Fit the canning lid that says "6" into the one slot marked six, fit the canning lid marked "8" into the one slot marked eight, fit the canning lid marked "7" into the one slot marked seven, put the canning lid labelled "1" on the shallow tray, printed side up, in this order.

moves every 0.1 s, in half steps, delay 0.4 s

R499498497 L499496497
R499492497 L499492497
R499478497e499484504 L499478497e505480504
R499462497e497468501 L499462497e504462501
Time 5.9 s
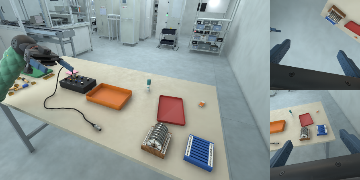C533 R519532254541542581591493458110e513606133 L428557374583530453536535587110e293626379

R498448495e499456502 L499448497e505450504
R498448495e502456505 L497448497e506452507
R499450497e502458505 L499448497e506454507
R501462498e496466500 L499460497e504460500
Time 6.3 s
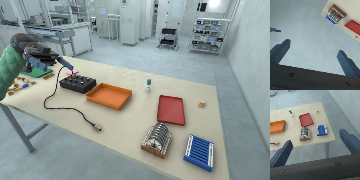C533 R519528254541543581591493458110e514601133 L428553374583530453536535587110e293622379

R501476498e492480499 L499476497e503474497
L499492497
hold
hold
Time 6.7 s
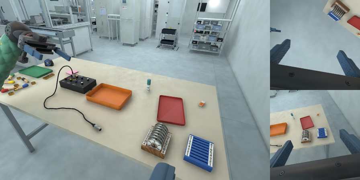C533 R519518254541543581591493458110e514592133 L428543374583530453536535587110e293612379

hold
L501494498502500501469
L512484502509498504500
L526470506514496508500
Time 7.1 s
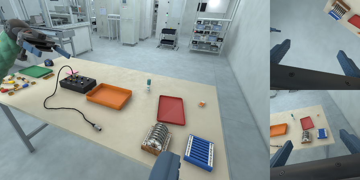C533 R519517254541543581591493458110e513591133 L428543374583530453536535587110e293612379

L536464507519496512500
R500498496 L539462509524496511500
L538460508525494512500e513390565
L536462505525494512500e520392559
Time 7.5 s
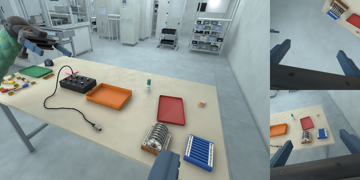C533 R519517254541543581591493458110e513591133 L431540375583535456534531589088e294605384

L535466505526494510500e538420547
L535470503526494510500e570460536
L536468501528496511500e599488527
L538470495532496510500e619502520
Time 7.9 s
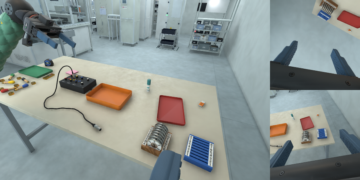C533 R519517254541543581591493458110e513591132 L440532377580550467528518594079e297583398

L543472489542496514500e640506515
L548476482549496517500e642492514
L550488470556500517500e618468516
L548504459562504517500e600456513
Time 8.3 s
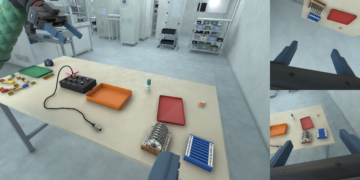C533 R519517254541543581591493458110e513591132 L448526378576562482524499597079e315577404

R497496497 L544526446561510519500e585462507
R496496499 L546546436560518521500e565448510
L545568434553524525500e555458506
L545580434546530526500
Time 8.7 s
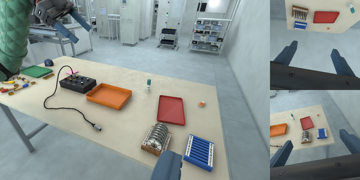C533 R519517254541543581591493458110e513591132 L459525373567573509527464589079e340571407

L550586438537534527500e570502486
L554592444530536529500e557484492
R496496499 L556594449521540529500e553488490
L557592453514542531500
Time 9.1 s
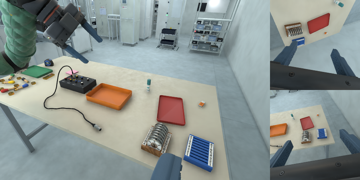C533 R519517253541543581591493458110e514591133 L470539359557576529549439562079e354563408

L563594460509544531500
L571592467504546529500
L573590472500548528500
L576586476496550526500
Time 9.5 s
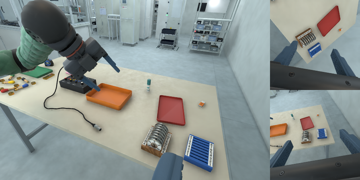C533 R519517253541543581591493458110e513591132 L483560348548583528577445532079e367561406

L580582482491550524500
L585582486484552524500
L587576491481554521500
L588570495480552518500
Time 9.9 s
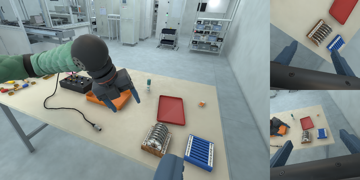C533 R519517253541543581591493458110e513590132 L499580341536592515593464500079e380566401

L572556498482542512500
L548534499484528507500
L523516500490514503500
hold
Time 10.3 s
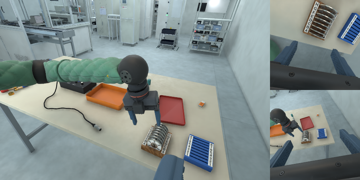C533 R519517253541543581591493458110e513590132 L519598339520598491592478466079e394570393

L497496501
hold
hold
hold
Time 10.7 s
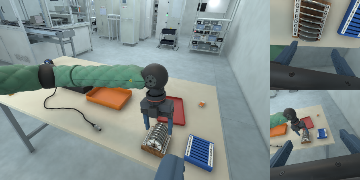C533 R519517253541543581591493458110e514590132 L526603339515597482587478456079e399572389

R497498501 L497496501
L495494502
hold
hold
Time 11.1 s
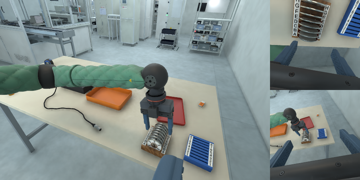C533 R519517253541543581591493458110e513590132 L526603339515597482587478456079e399572389

L498496499500502500500
hold
L500500506502500501500
L506510524506500507500
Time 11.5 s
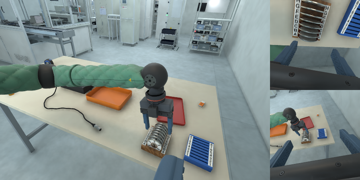C533 R519517253541543581591493458110e513590132 L526603339516597482587478457079e399572390

L514520542510500513500
L524528561515500517500
L527530568517500517500e551484473
L521524555513500516500e545490472
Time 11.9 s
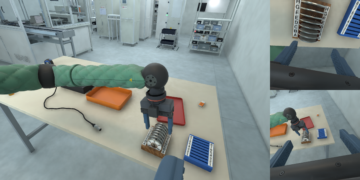C533 R519517253541543581591493458110e513590132 L526604341513598484588481456079e401571389

L513516539511500511500
L504504519507500505500
L498498506
hold
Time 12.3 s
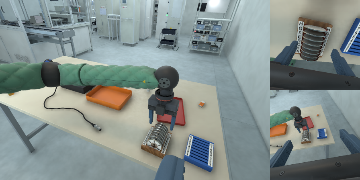C533 R519517253541543581591493458110e514590132 L532611354500600494589497454079e408567386

hold
hold
hold
L498498499
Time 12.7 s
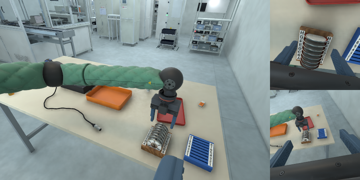C533 R519517253541543581591493458110e514590132 L533612356498600497589500454079e410566385

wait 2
L496514499
L496534499
L497548497
L497550497
L494542498
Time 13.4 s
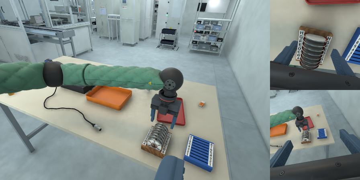C533 R519517253541543581591493458110e514590132 L533612356498600497589500454079e410567385

L496528499
hold
L498500499
L497496501
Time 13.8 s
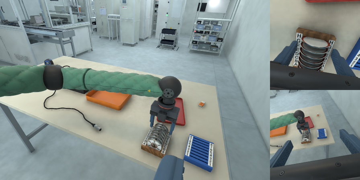C533 R519517253541543581591493458110e514590132 L533623355498600497589500454079e409571383

hold
hold
hold
hold
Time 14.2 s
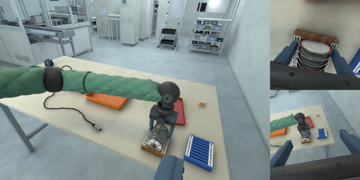C533 R519517253541543581591493458110e514590132 L533626355498600497589500454079e409572383

L496496500
hold
hold
hold
L498496499500498500483
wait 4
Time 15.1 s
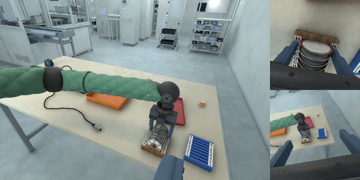C533 R519517253541543581591493458110e514590132 L532626355498600497589500454079e409572383

hold
L497490501
L497476503
L499454504
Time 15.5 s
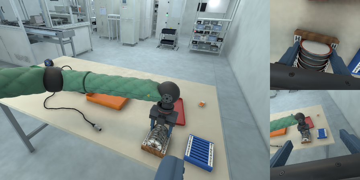C533 R519517253541543581591493458110e514590132 L532626355498600497589500455067e409572383

L499434504
L504420501
L511410500e530470488
L534424490500502500500e549470472
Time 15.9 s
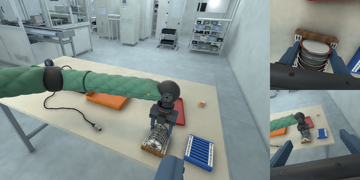C533 R519517253541543581591493458110e514590132 L532623356498600497589500455067e409570384

L568456473503502499500e577472446
L592486461505502498500e596478423
L603502454505502498500
L603512456504502495500
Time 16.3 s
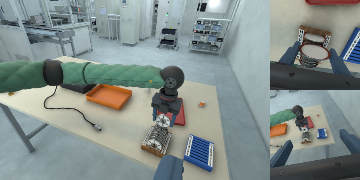C533 R519517253541543581591493458110e514590132 L535605356498600497589500455067e414562383

L596520458504502495500
L582532465506502496500
L562550472
L539558483503502497500
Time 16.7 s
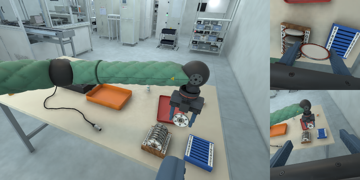C533 R520517253541543581591493458110e514590133 L556603347499600499588501453067e433557367

L516552493
R494496504 L503536499
hold
hold
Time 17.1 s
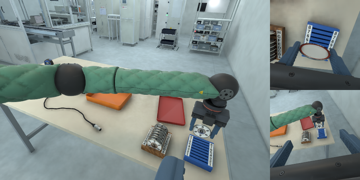C533 R519517253541543581591493458110e514590133 L572612340500600502588501452067e445557351

R496496499 L496496500
hold
hold
hold
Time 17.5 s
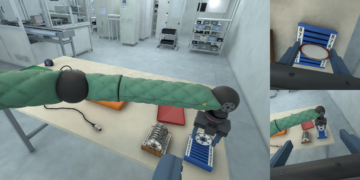C533 R519517254541543581591493458110e514590133 L574619340501600502588500452067e446559349

hold
L495496502
hold
hold
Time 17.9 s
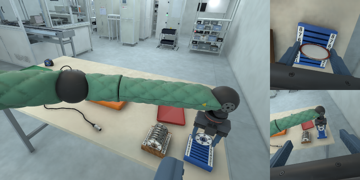C533 R519517253541543581591493458110e514590133 L574619340501600502588500452067e446559349

L496496499
hold
L496500499501500498500
L496504499503498497500
L496506499503498497500
L498504499
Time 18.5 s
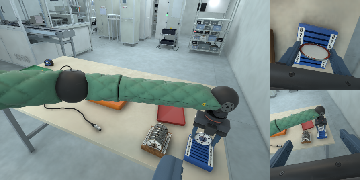C533 R519517253541543581591493458110e514590133 L574619340501600502588500452067e446559349

R497496501 L498502499503500497500
L496504499
L496506500505500498500
L496506500505500498500
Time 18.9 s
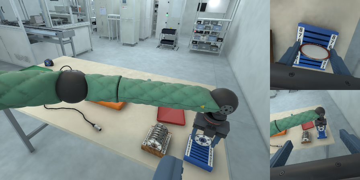C533 R519517253541543581591493458110e514590133 L574621340502600504588500453067e445560350

L496506499503500497500
L496508499
L496508500501500498500
L496506500
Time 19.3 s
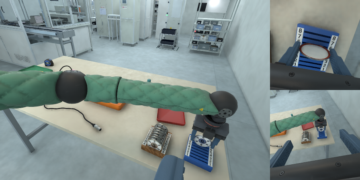C533 R519517253541543581591493458110e514590133 L574622340504600508588500453067e445561351

L496506500
L498506499502500501500
hold
L496496500500500500500
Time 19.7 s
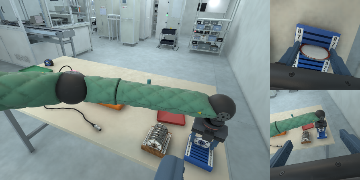C533 R519517253541543581591493458110e514590133 L573625340505599509588499453067e444562351

L496496500
hold
hold
hold
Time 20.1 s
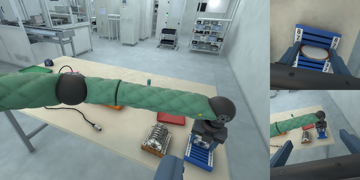C533 R519517253541543581591493458110e514590133 L573626340505599509588500453068e444562350

hold
L497496501501500498512
hold
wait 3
L496496499
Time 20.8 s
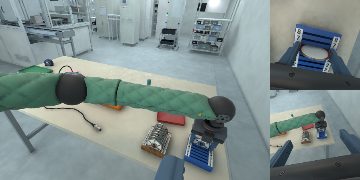C533 R519517253541543581591493458110e514590133 L574626340505599510588500453080e444562351

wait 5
L498496499
hold
hold
hold
L496472500
L494446500
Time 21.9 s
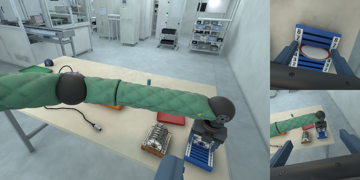C533 R519517253541543581591493458110e514590133 L574626340505599510588500453079e444562350

L485422501
L470418501497500501500
L432436504494498504500
L392468503492498505500
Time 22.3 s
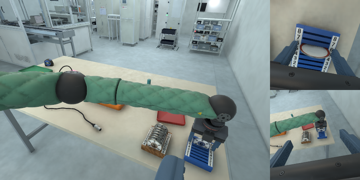C533 R519517253541543581591493458110e514590133 L574620340506599510588500453079e444560352

L369490505489498506500e417538582
L365496506487498506500
L367500505489498506500
R498498499 L373506502489498506500
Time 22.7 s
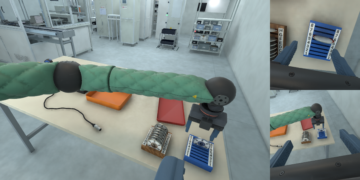C533 R519517253540542581591493458110e514590133 L560608340504600507588500453079e434557366

L406516500492498505500
L440526500494500504500
L473518498
L490508498
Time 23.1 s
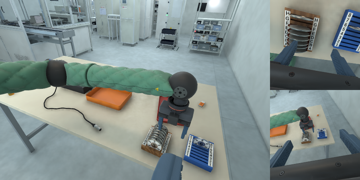C533 R519517253541543581591493458110e514590132 L532608341501600499589499455079e413564383

L496498499499500502500
hold
L497498501
L496514500
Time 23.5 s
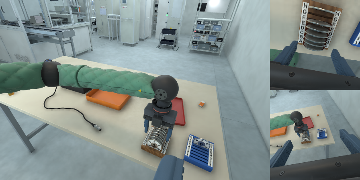C533 R519517253540543581591493458110e514591132 L525612340499600497589499455079e407567386

L496534499497498501500
L496548499
L495552496497500501500
L495544496497500501500
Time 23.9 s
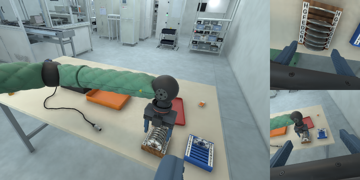C533 R519517253541543581591493458110e514590132 L525613340498600497589500455079e407568386

L496526499
L496510499
hold
hold
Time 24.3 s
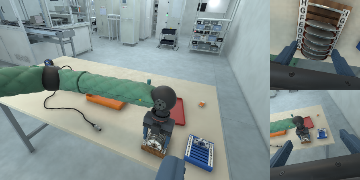C533 R519517253541543581591493458110e514590132 L524624340497600494589500455079e406573385

L497498501
hold
hold
hold
L497498501
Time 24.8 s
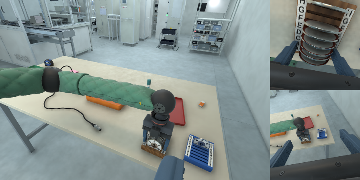C533 R519517253541543581591493458110e514590132 L524626340497600494590500455079e406573385

hold
hold
hold
L498496499500500500483
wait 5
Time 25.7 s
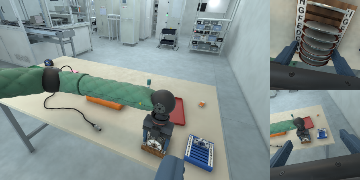C533 R519517253541543581591493458110e514590132 L524626340497600494590500455079e406573385

L497490501
L497476501e509502493
L499456502
L499436504
L504418506
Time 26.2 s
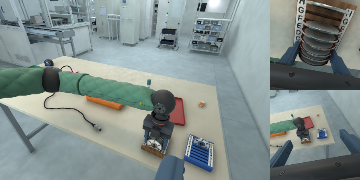C533 R519517253541543581591493458110e514590132 L524625340497600494590500455067e406573385

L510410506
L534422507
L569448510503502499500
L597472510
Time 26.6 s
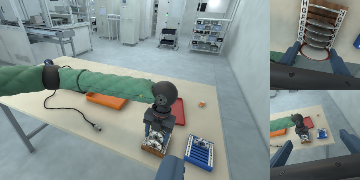C533 R519517253541543581591493458110e514590132 L525613341497600494590500456067e407568386

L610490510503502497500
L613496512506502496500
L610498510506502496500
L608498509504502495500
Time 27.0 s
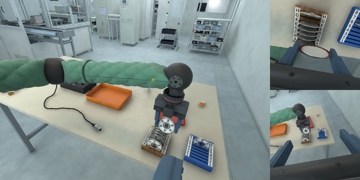C533 R519517253541543581591493458110e514590132 L539601342497600495589501455067e419560379

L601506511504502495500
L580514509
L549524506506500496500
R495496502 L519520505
